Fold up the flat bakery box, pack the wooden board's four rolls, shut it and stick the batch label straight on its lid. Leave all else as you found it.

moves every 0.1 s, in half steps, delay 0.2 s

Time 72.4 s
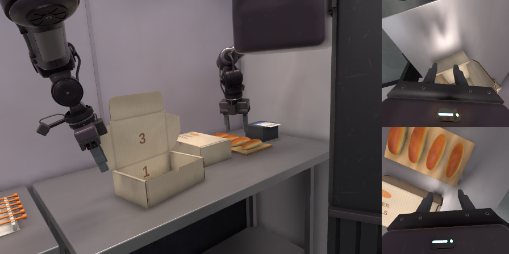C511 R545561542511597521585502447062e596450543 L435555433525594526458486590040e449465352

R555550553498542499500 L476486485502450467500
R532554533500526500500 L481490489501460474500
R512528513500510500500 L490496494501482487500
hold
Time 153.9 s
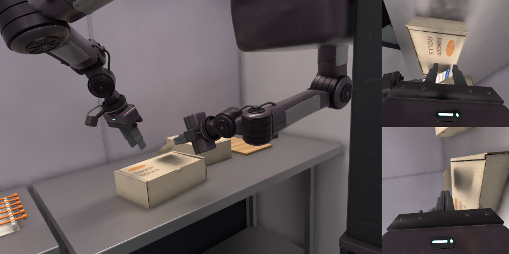C511 R482552468432534565525594476000e596518454 L457551464531590532427501568036e440474372

R509526492 L547510559502504491500
R509524492 L543512554502502491500
R508524494 L537518548504502493500
R505524494 L532528539502502494500
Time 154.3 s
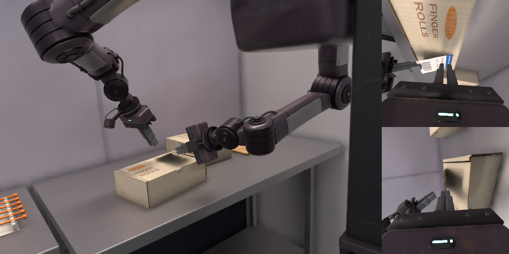C511 R484559467432534565525594476000e596519453 L466554478538587532429506571000e444477385

R504514495 L522540524503502497500
R503504500 L511546509
L504540501
L503530497500500500500
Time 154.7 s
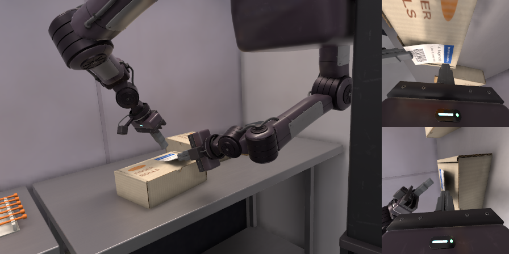C511 R484563466432534565525594476000e596519452 L472563485542585532431507572000e450481392

R501498498 L501516498
hold
hold
R503498497500500500514
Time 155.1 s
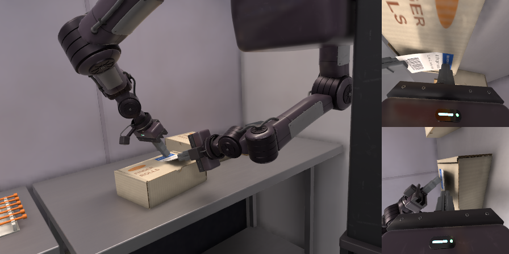C511 R484563466432534565525594477000e596519452 L472566485543584533431507572000e451482394

hold
hold
hold
L501506498
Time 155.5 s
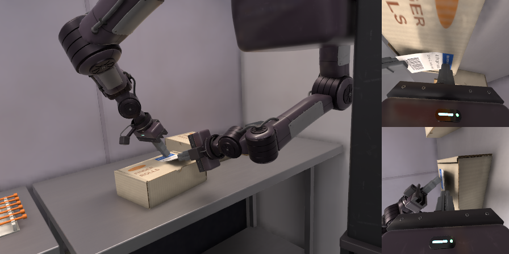C511 R484563466432534565525594477004e596519452 L472566485543584532431507572000e451482394

hold
R504500498
R523496486
R546494474
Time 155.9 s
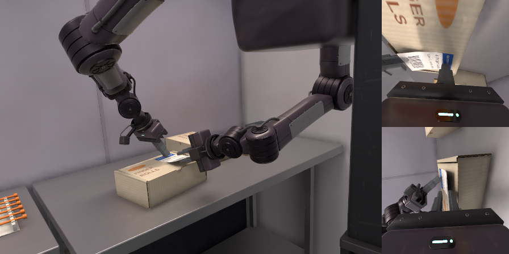C511 R485563466432534565525594477014e596519452 L472566485543584533431507572000e451482394

R561510476498500499500
R560532486495500496500
R533548499492500491500
R502554510489500488500e492500509 L504506495
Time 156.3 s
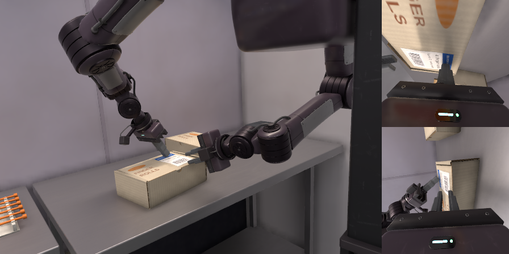C511 R495564461432536564526593476014e604518451 L472566485543584533431507572000e451482394

R492534509491500492500 L517506483
L532506469e491508471
R503500497 L541508459e491510465
L548508454e493512465
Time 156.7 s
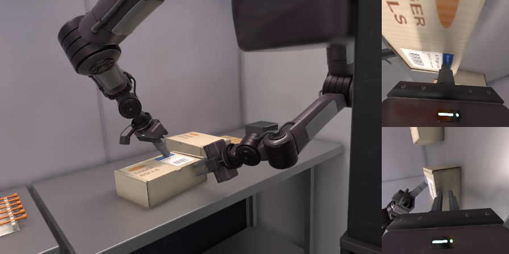C511 R496573463434544562532590470015e603518452 L473566484542584533430506572000e450482390

L547508456
L545506460
L545506460
L543506460
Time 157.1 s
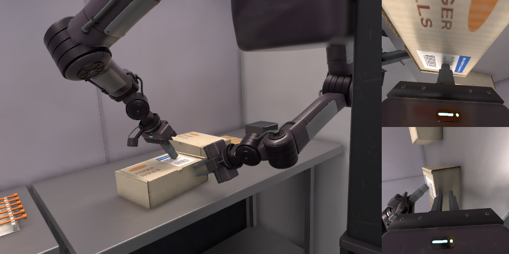C511 R496573462435544562532590470014e603518452 L481567477542584534430506572000e448485382

L543506460
L541506462
L528504474
hold
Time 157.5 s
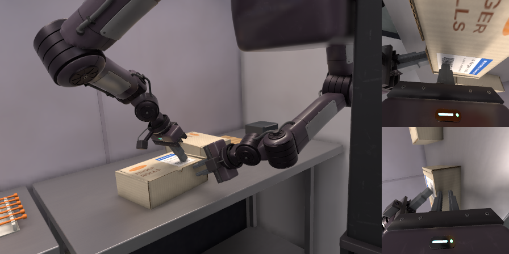C511 R496573462434544562532590470014e603518452 L490567468542584534430506571000e447487375

L507504495
hold
R505500504500500500526 L503498497498500499540
R530494518 L494464498497500500540
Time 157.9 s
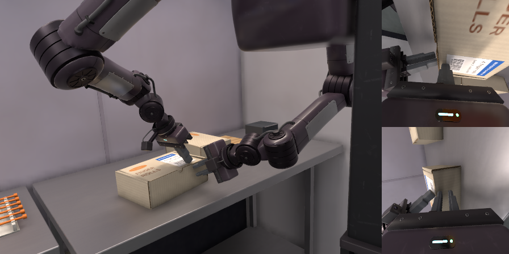C511 R496573462434544561532590470014e603518452 L491567467542584533430506572000e447487375

R558488534 L476428497497500503540
R567482548 L445426478496500507540
R562474559498500499500 L420450452492500512537
R557468566 L404466437490498515500
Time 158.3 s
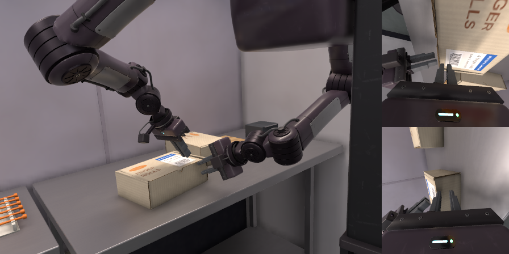C511 R504572467435544561532590470034e612514458 L487558466541585532430506571020e443482372

R545468563 L399472433488498516500e476454458
R528480541 L395476432488498516500e479454460
R509492514500500500500 L397476432490498518500
L399476430490498518500
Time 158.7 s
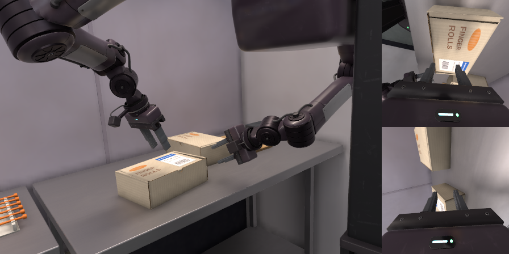C511 R515565481435545561533589469040e623506469 L466550453530592526429504570050e438472362

L406476437490498515500
L442484460492498509500
hold
hold
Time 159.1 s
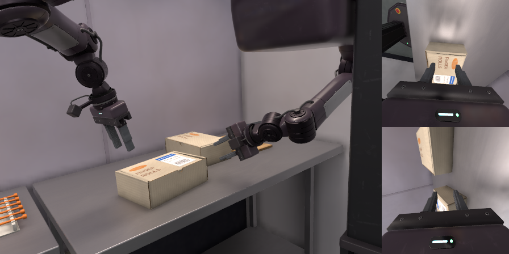C511 R515565482435545561533589469040e623505469 L444545440519596519427500569050e436466354

hold
hold
hold
hold
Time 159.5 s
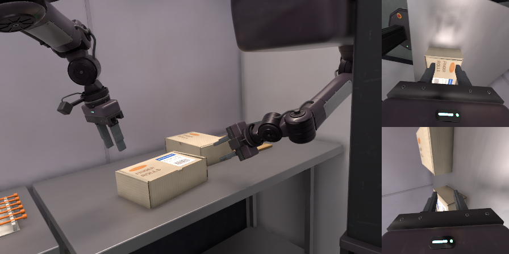C511 R516565482435545561533589469040e623505469 L443545439518597519427501568050e436466354

L504498498
hold
hold
hold
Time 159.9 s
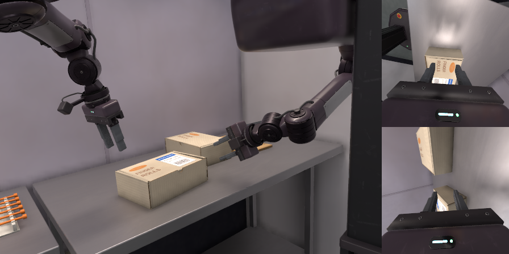C511 R515565482435545561533589469040e623505469 L444545439518597519427500568050e436466354

hold
hold
hold
hold
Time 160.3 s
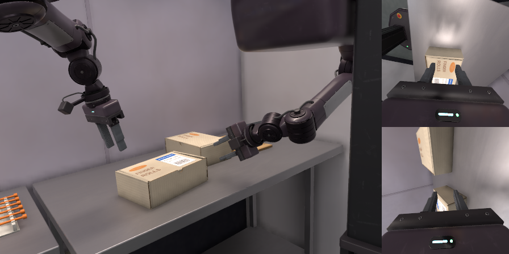C511 R516565482435545561533589469040e623505469 L444545439518597519427500568050e436466354

hold
hold
hold
hold
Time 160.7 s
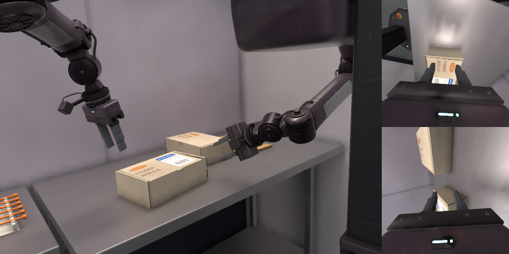C511 R516565482435545561533589469040e623505469 L444545439518597519427500568050e436466354

done
